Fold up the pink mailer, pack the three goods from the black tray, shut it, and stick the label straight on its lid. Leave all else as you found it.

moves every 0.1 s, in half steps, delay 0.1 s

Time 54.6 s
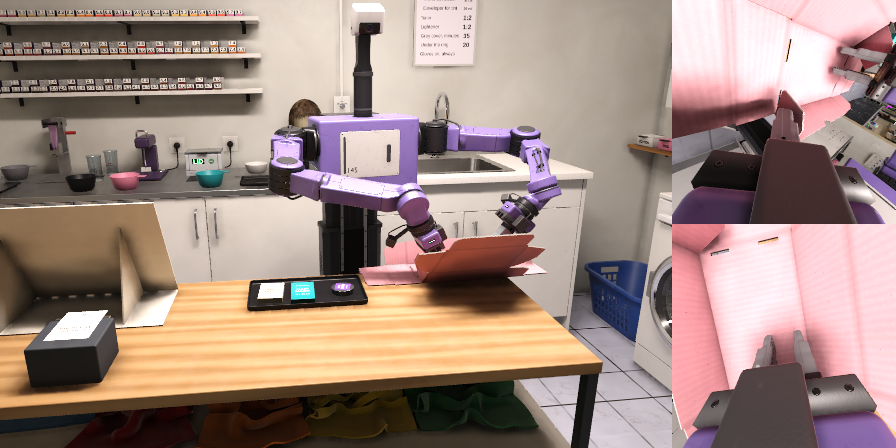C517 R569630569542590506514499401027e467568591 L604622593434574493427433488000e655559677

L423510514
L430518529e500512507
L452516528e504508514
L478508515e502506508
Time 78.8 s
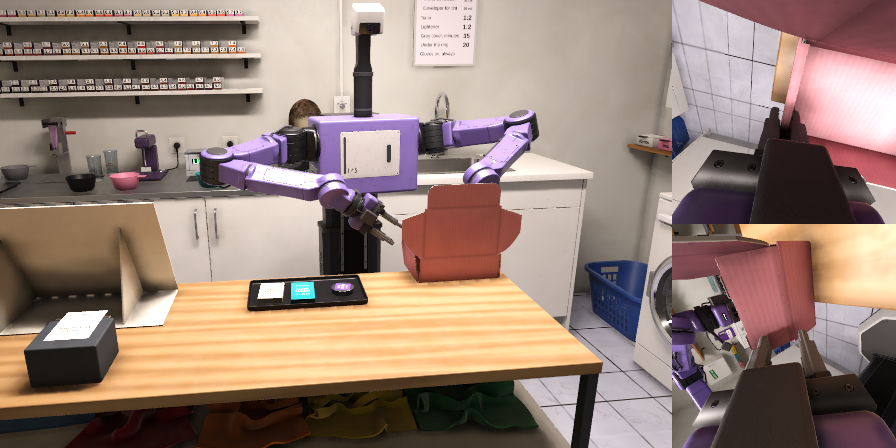C517 R543609586580560508441580494054e418563608 L602626588512599501401513489015e642545651

R541524505495498545508
R527522502494500550500
R518520501494500552500e586446459
R518524501494500552500e597450463
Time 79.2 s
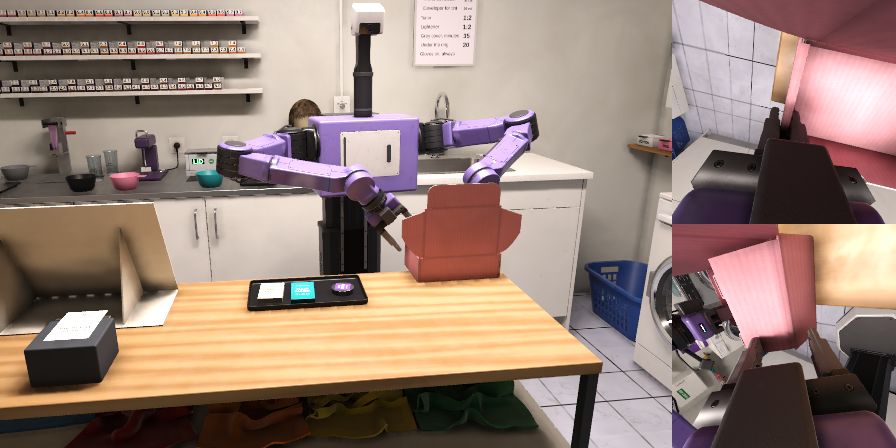C517 R550613587563577508423564491065e432558598 L602626588513599501401513489015e642545652

R518530501494500552495e599454469
R512542500494500552500e604458475
R503554499494500550494e596470481
R494552499494500550500e592472488
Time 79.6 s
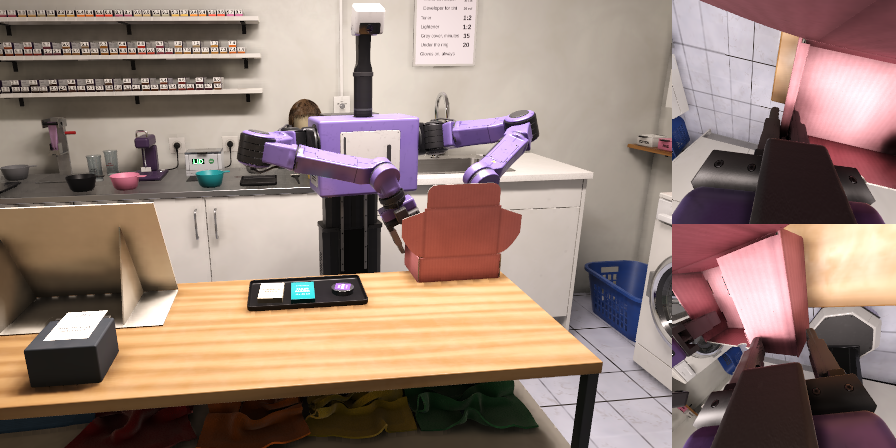C517 R552618588538592504408539489055e448550593 L602626588513599501401513489015e642545651

R489540499495500548489e591472494
R488524498494500550500e592468500
R486516497494500552494e594470505
R485510498494500552500
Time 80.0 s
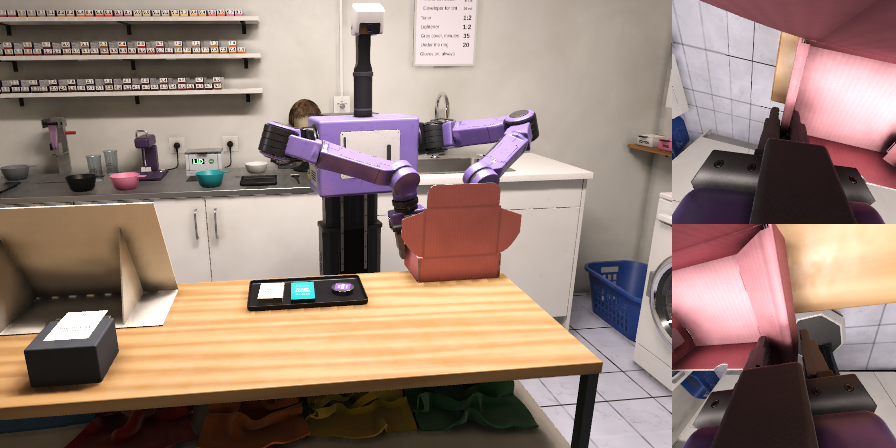C517 R551624587512599502401512488038e463545591 L602626588512599501401512489015e642545651

R483508497494500547500
R483508497496500532500
R483508497497500517492
R485506498
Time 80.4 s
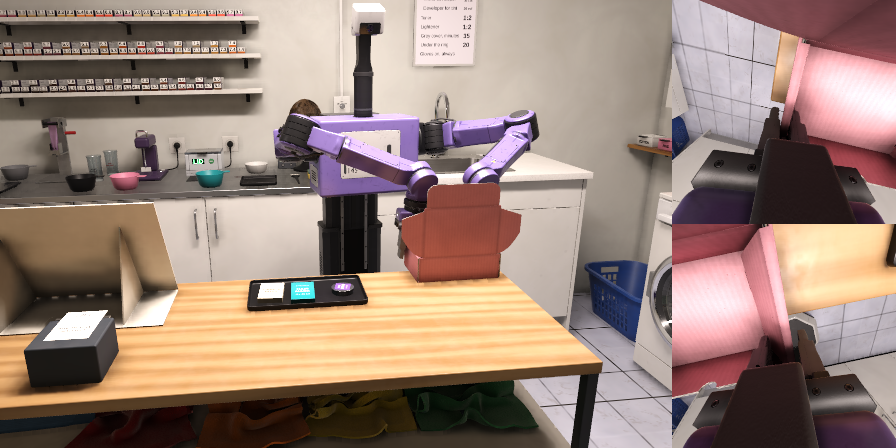C517 R549625587488599498401488488031e476541593 L602626588512599501401512489015e642545651

R483506497
R483506497501500503485
hold
R489508499500500504490
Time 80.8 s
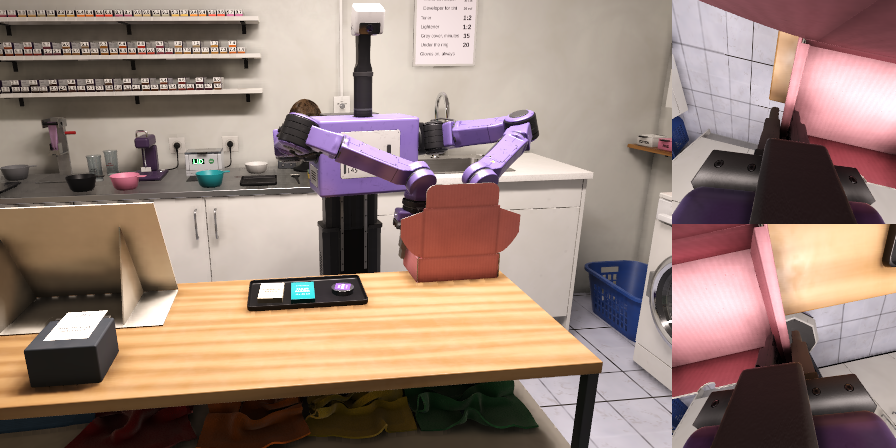C517 R547625587489599498401489488019e476540593 L601626588512599501401512489015e642545651

hold
R493508496500500504500 L502504497
R479508481e489510496 L488502481502502497500
R463508465 L472502465
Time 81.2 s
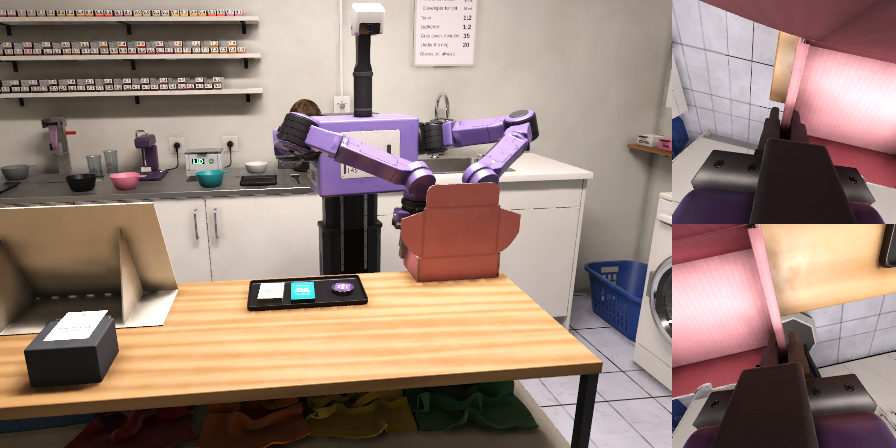C517 R547625587488599498401488488015e475540593 L601626588512599501401512489015e642545651

R448508450 L457502450
R440508445 L448502445
R440508445 L448502445500502496500e447508444
R441508446500502504500 L450502446
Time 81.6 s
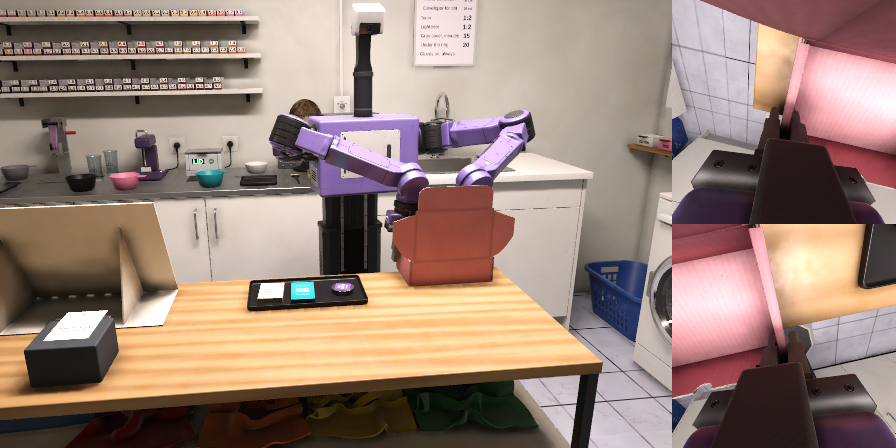C517 R540625580488599499401488488015e470541592 L594626581512599502401512489015e636544645

R442508444e458514497 L451502444
R442508444 L449502443
R441508443 L449502443
R443508447 L451502449
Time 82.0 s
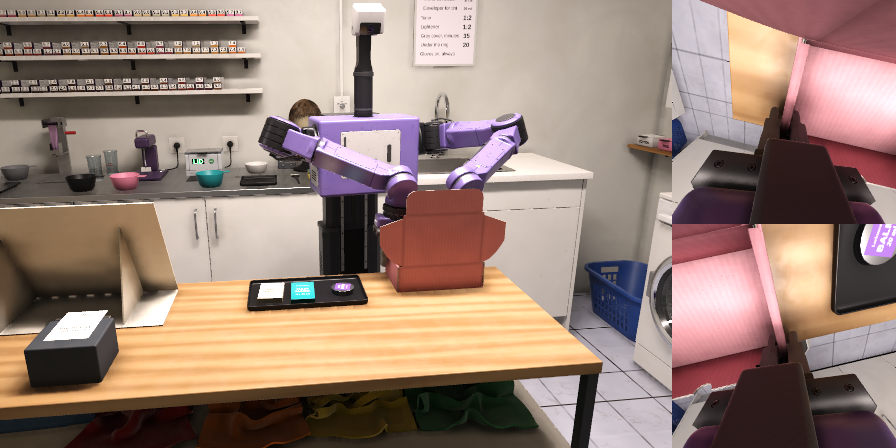C517 R531625571487599499401487489015e463542592 L586626572512599502401512490015e628546636

R457508462 L466502462
L482502478
hold
L502502497499502497500
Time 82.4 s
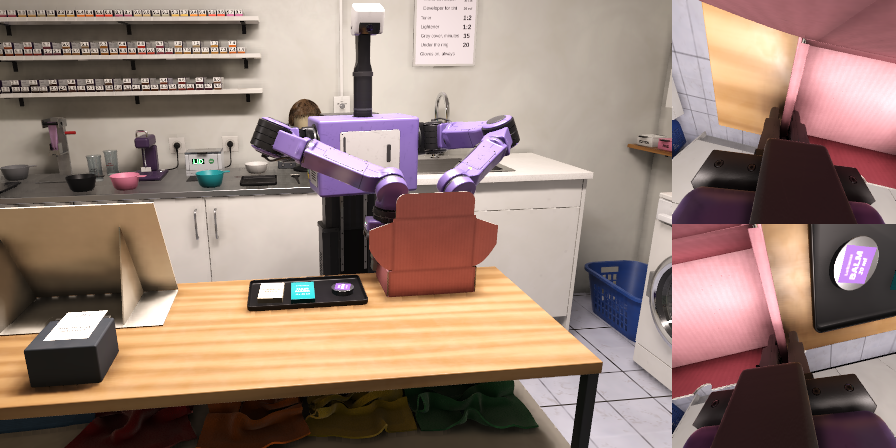C517 R526625566487599499401487489015e458542592 L580626566512599502401512490015e620547631

hold
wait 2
L501502498498500496505
L501500498499500497500
L498490499498500503500
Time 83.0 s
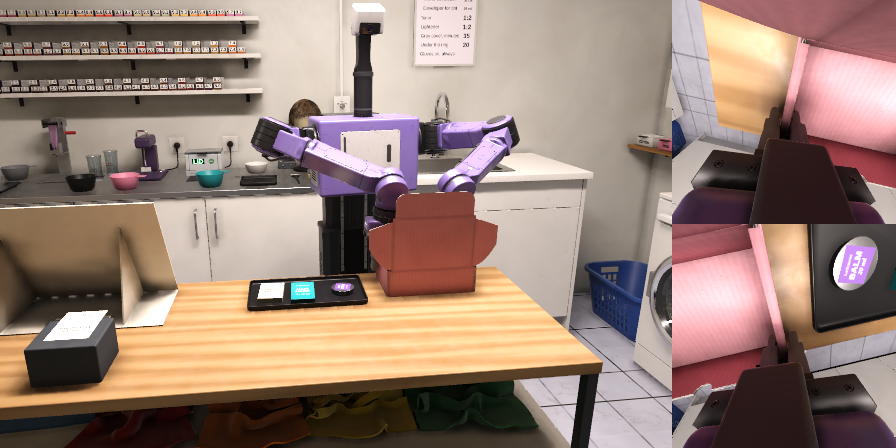C517 R526625566487599499401487489015e458542592 L580626566512599502401512490020e620547631

L497480501499500511500
L496470502498500515500e529496519
L496470502497500517500e530500520
L497478501499500513500
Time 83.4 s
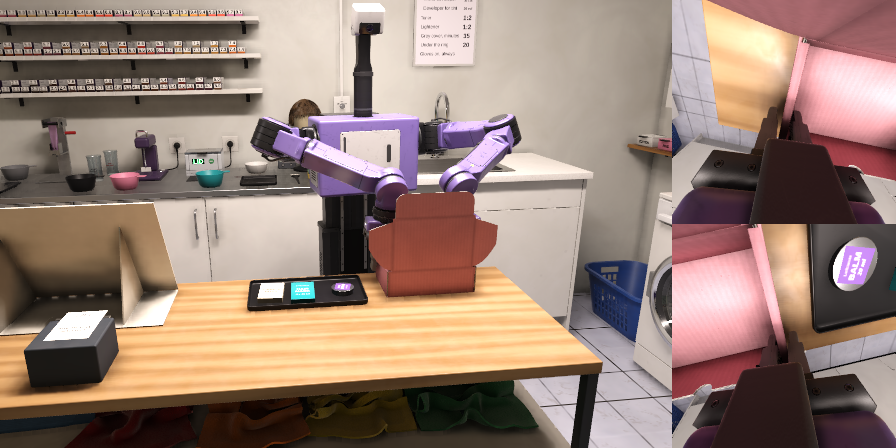C517 R526625566487599499401487489015e458542592 L580623567508600500401508490021e622546632

hold
L501496498
hold
hold
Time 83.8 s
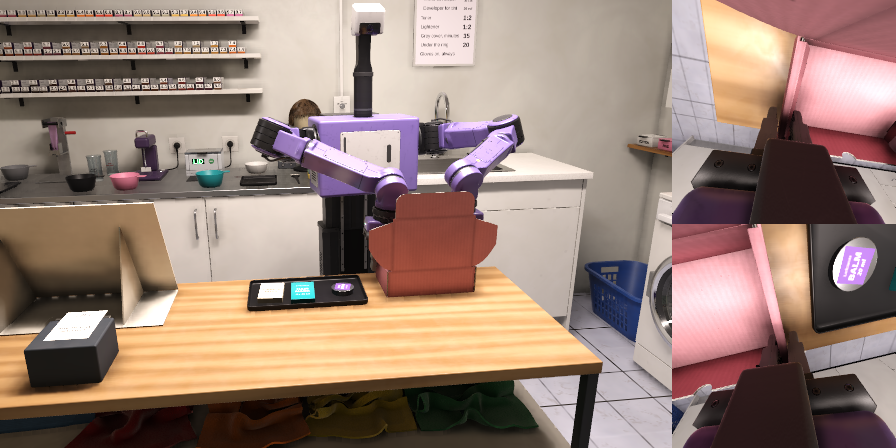C517 R525625566487599499401487489015e458542592 L579621567502600500401502490021e624546634

L503500499501500498488
hold
hold
R495508497499500502497 L503498499500500500497
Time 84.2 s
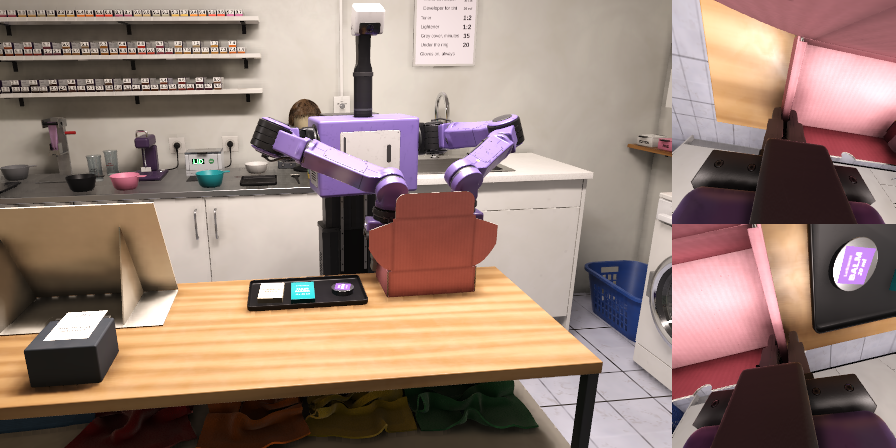C517 R526625566487599499401487489015e458542592 L579621567502600500401502490009e624546634

R497506498499500502505 L503500499
R498504499 L503508499
R502496501 L503518499
R504486500500500496500 L502524501
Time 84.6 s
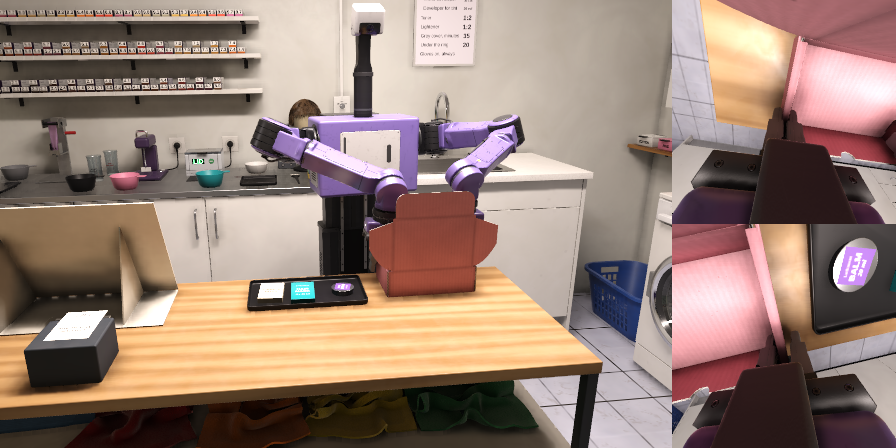C517 R525626565487599499401487489020e458543592 L579621567501600500401501489008e625546634

R505478496500500488500 L502528501
R506476490501502482500 L502534501
R505476487501502482500 L502538501
R504484489502500488500
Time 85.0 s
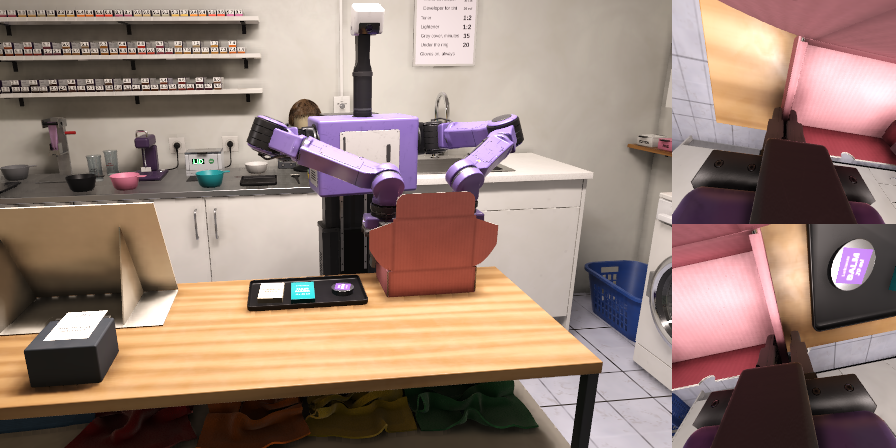C517 R526622565493600498401493490020e456542592 L579621567501600500401501489008e624547634

R505492491502500492500
L502538501
hold
hold
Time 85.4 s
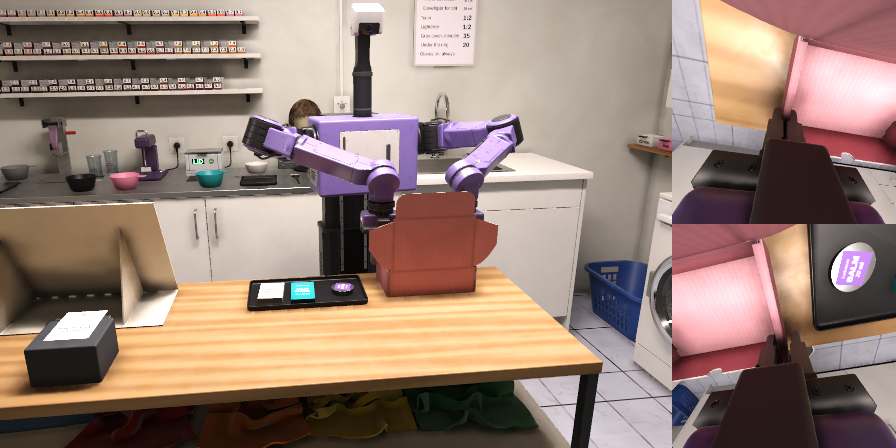C517 R526620565498600499401498490020e453542593 L579621567501600499401501489008e624547634

R503504495502500501488
Re498506499
hold
hold
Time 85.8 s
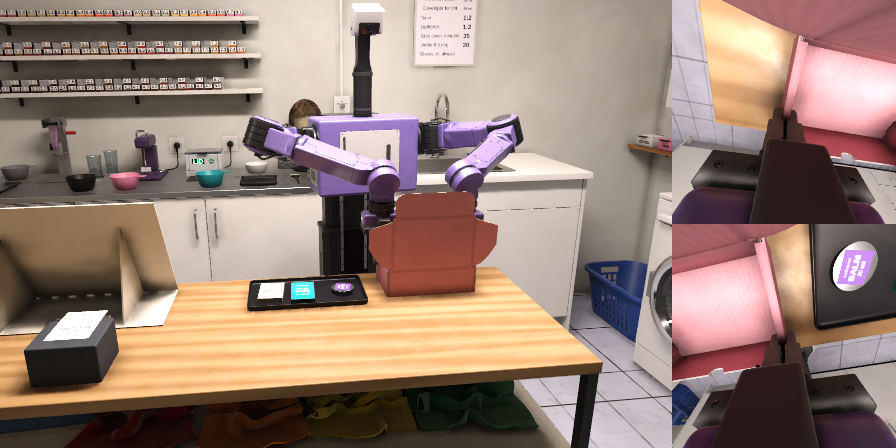C517 R527620565498600499401498490009e453542593 L579621567501600499401501489008e624547634

hold
R499512495 L502532501
R499520495 L502526501
R499528495
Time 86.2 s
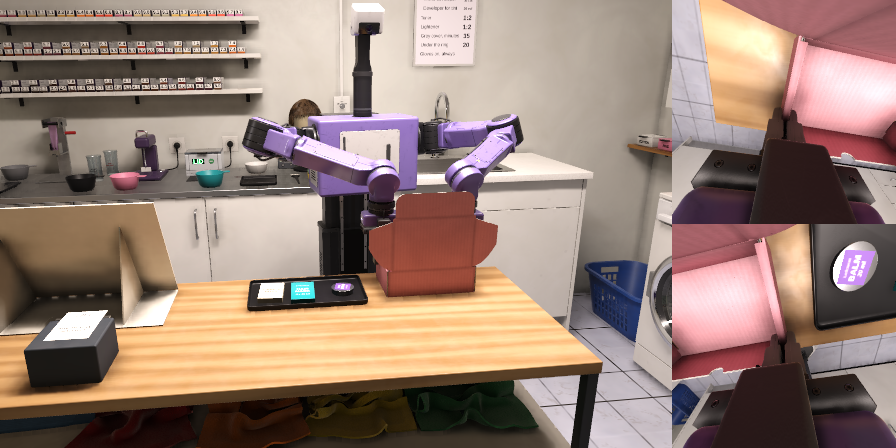C517 R527620565498600499401498490009e452543593 L579621567501600499401501489008e624547634

R499534495 L502524501
R499538495501500503497
R499536495501500503507
hold
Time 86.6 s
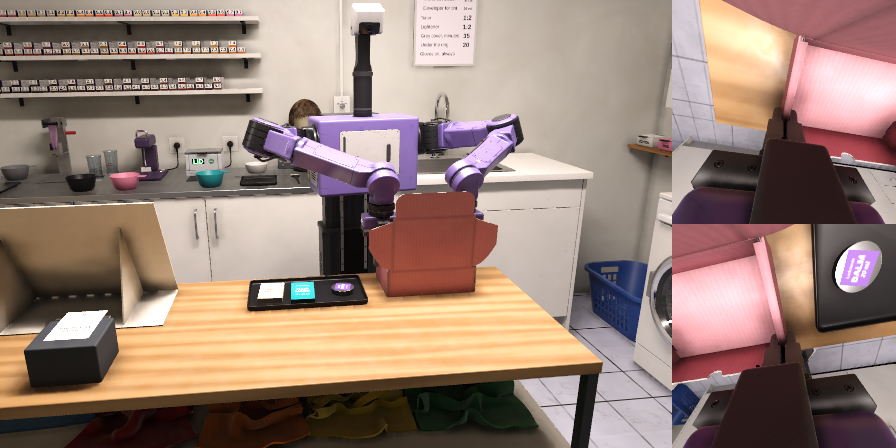C517 R527622565498600499401498490009e452543593 L579621567501600499401501489008e624546634

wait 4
R498520496 L502532501
R498510496 L502538501
R498508496 L502544501
L503550502e499524495
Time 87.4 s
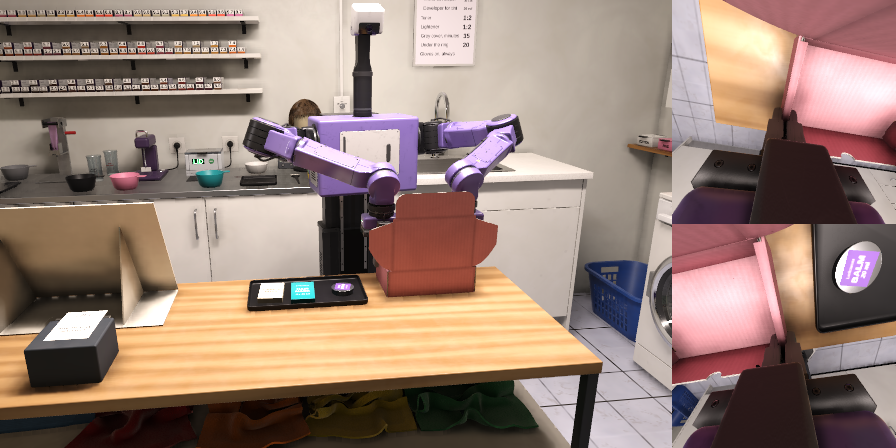C517 R527622565498600499401498489009e453543593 L579621567501600499401501489008e624546634

Le499524495
R501504494500500500500 L501504494502500501500
hold
hold
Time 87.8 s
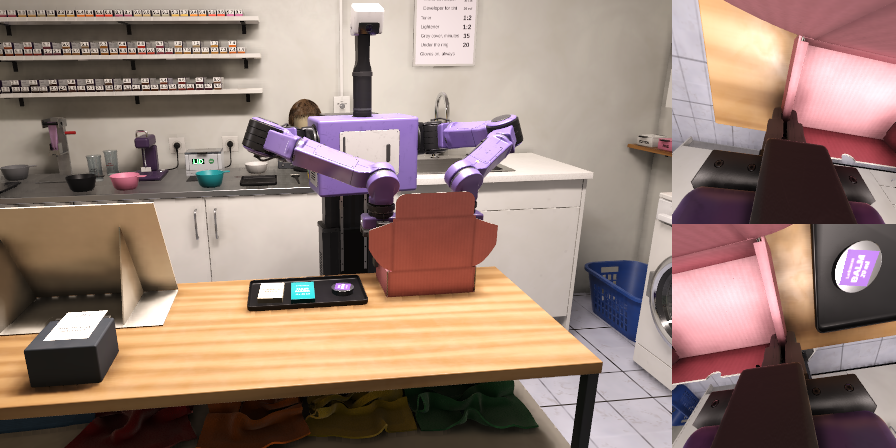C517 R526622565499600499401499490009e453543593 L579621567502600499401501490008e624547634

hold
L500502500
L499504502
R501508498 L501508505502500497500
R501510498 L502514508
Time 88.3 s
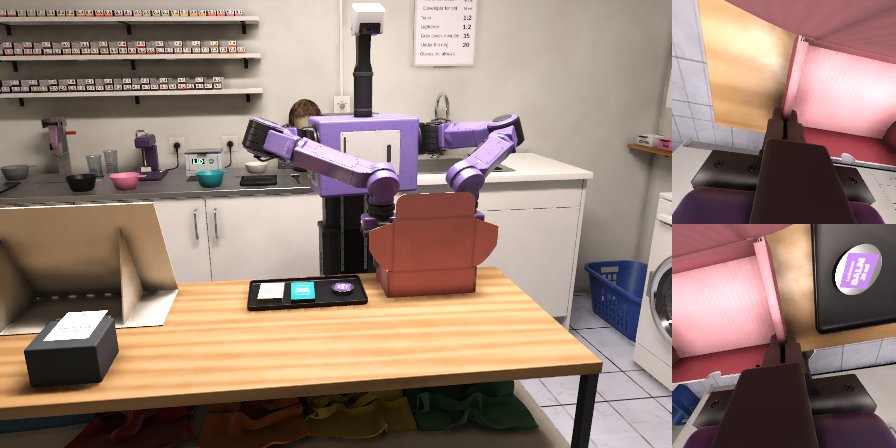C517 R527622564499600499401499490009e452542593 L579621566501600499401501490008e624546634

L502520508503500495500
L500526507504500498500
L501528505
hold
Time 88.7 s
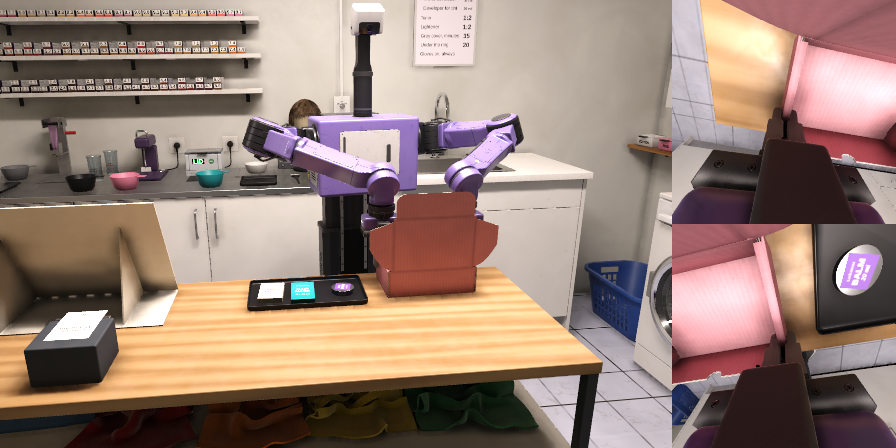C517 R527622564499600499401499489009e452543593 L579621566502600499401502489008e624546634

hold
R500504500502500501519 L500514504503502499520
R501496498501500503500 L500500504504502498500
R501478494500500512500 L500480500503500490500
R504454489498500520500 L498450492503500483500
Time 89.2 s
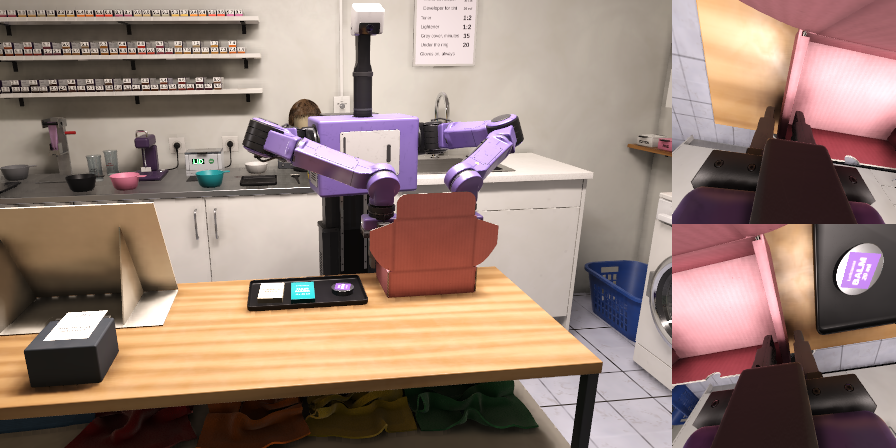C517 R527622564498600500401498489028e453543593 L579623567502600500401502490028e624546634

R504444481498500520500 L496442491501500482500e469470487
R505448471499500513500 L497446489501500487500
R504468465500500507500e526494499 L501464482
R504486468501500503471e515506497 L503484479500500496471
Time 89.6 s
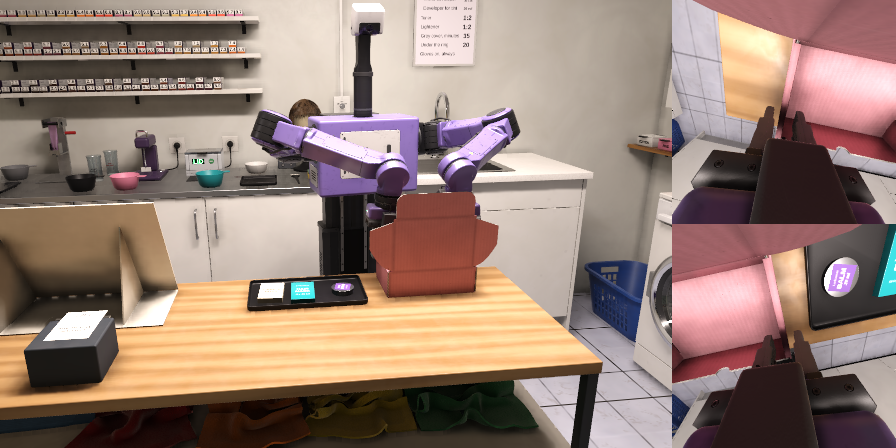C517 R527614561489599499401489489028e459537593 L579615566511599501401511490028e620541632

R502504480 L502502485501500498500
R501510491 L500510493
R499516497 L501514498
R500518500 L500518500
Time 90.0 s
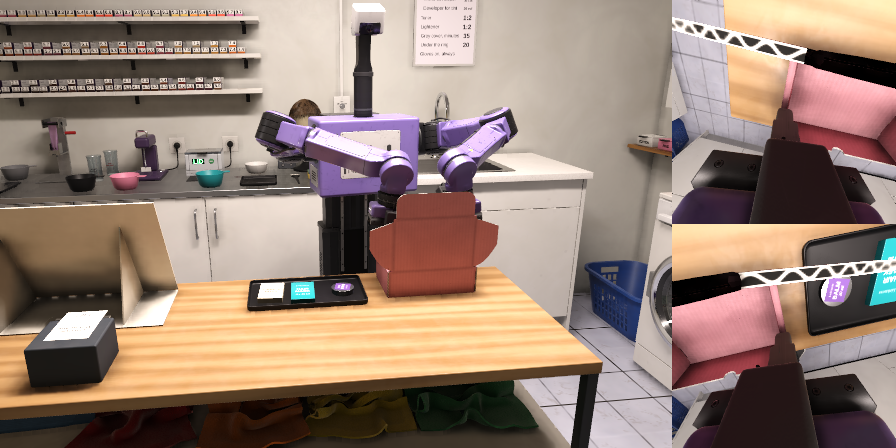C517 R528613557488599499401488489000e461538593 L579613563512599502401513490000e617541631

R500520500 L500520500
R500522500 L500522500
R500526500 L500526500
R500532500 L500532500
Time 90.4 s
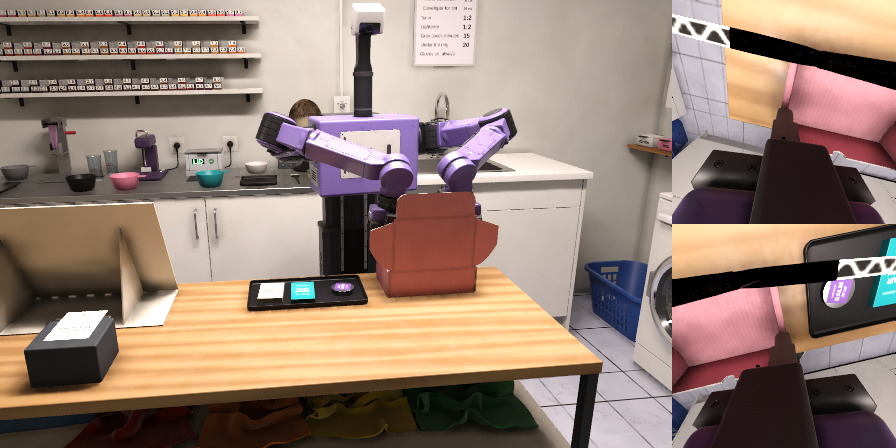C517 R528615557488599498401488489000e461539592 L579615563512599501401513489000e617542630

hold
R501504494500500500500 L501504494500500500510
L503502495502500501505
hold
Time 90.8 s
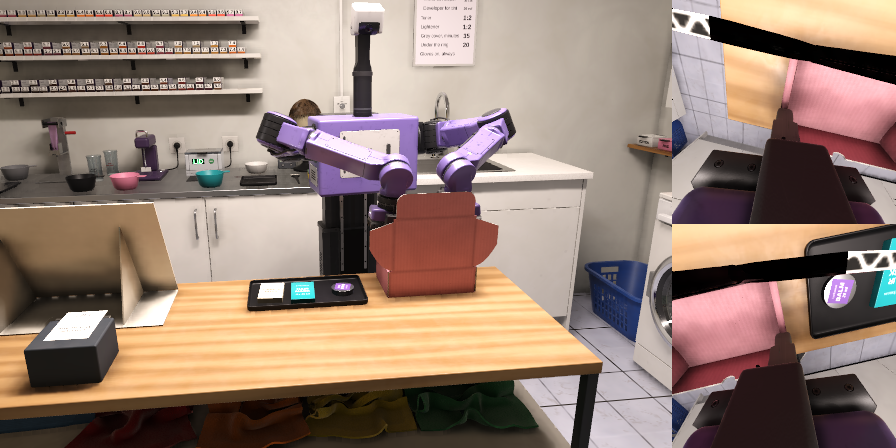C517 R528615557488599498401488489000e462539592 L579615563513599501401513489000e617542630

hold
hold
hold
R480474498 L511464501
